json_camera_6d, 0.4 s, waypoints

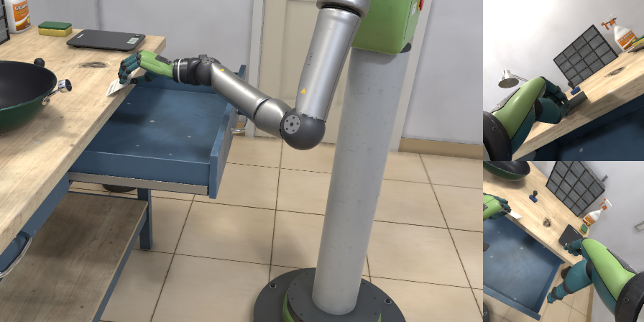R -92 -506 1528, -5 87 49, -100 -6 0, 96, tips 15 -12 123, 21 106 124, 4 106 125, -13 107 122, -28 104 102. L -298 -213 1390, -79 49 36, 60 73 33, 0, tips 16 -43 123, 21 -56 125, 4 -56 124, -12 -53 121, -27 -55 109. Camera 1421, 5 -87 -49
{"right": {"position": [-0.092, -0.506, 1.528], "rotation": [-0.034, 0.487, -0.873, -0.998, -0.064, 0.003], "gripper": 0.096, "thumb": [0.015, -0.012, 0.123], "index": [0.021, 0.106, 0.124], "middle": [0.004, 0.106, 0.125], "ring": [-0.013, 0.107, 0.122], "little": [-0.028, 0.104, 0.102]}, "left": {"position": [-0.298, -0.213, 1.390], "rotation": [0.104, -0.476, 0.873, 0.599, 0.731, 0.327], "gripper": 0.000, "thumb": [0.016, -0.043, 0.123], "index": [0.021, -0.056, 0.125], "middle": [0.004, -0.056, 0.124], "ring": [-0.012, -0.053, 0.121], "little": [-0.027, -0.055, 0.109]}}

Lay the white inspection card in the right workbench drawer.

{"right": {"position": [-0.092, -0.506, 1.528], "rotation": [-0.034, 0.487, -0.873, -0.998, -0.064, 0.003], "gripper": 0.096, "thumb": [0.015, -0.012, 0.123], "index": [0.021, 0.106, 0.124], "middle": [0.004, 0.106, 0.125], "ring": [-0.013, 0.107, 0.122], "little": [-0.028, 0.104, 0.102]}, "left": {"position": [-0.256, -0.223, 1.380], "rotation": [0.105, -0.478, 0.872, 0.667, 0.684, 0.295], "gripper": 0.000, "thumb": [0.016, -0.045, 0.122], "index": [0.020, -0.051, 0.123], "middle": [0.004, -0.055, 0.124], "ring": [-0.012, -0.052, 0.121], "little": [-0.027, -0.055, 0.109]}}
